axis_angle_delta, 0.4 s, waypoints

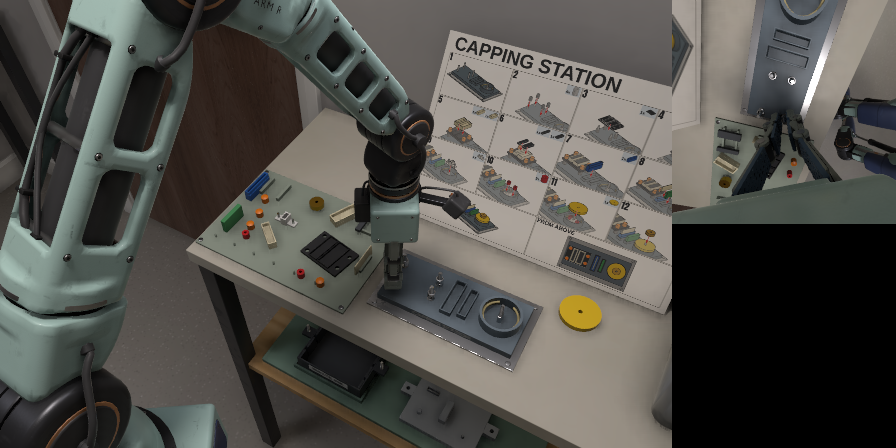R 356 -320 40, 1 0 -100, -100 8 -1, 11. Base. Camera -205 -255 775, 67 1 -74, -5 -100 -6

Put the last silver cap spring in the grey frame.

position: 0.0 0.0 -0.3; rotation: -0.50 -0.82 -0.27 0.1; gripper: 0.7
base: 0.0 0.0 0.0
